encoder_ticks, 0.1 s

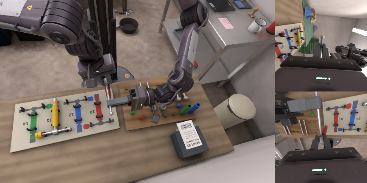R joints 73 32 -78 104 -84 -8 -21, 437 -40 1022, -1 23 -97, 0 -97 -23, 17. L joints 42 28 -58 67 -43 46 115, 533 -38 1024, 0 -100 0, 0 0 100, 7. Torso joints 841. Base. Camera 754 -50 1522, -44 21 -87, 23 97 11
2883,2416,1166,3232,1094,1957,1807,17,2526,2368,1391,2815,1558,2571,3351,7,841,0,0,2048

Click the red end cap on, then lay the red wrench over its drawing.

2884,2416,1166,3232,1094,1957,1807,0,2516,2374,1396,2830,1558,2566,3352,0,841,0,0,2048
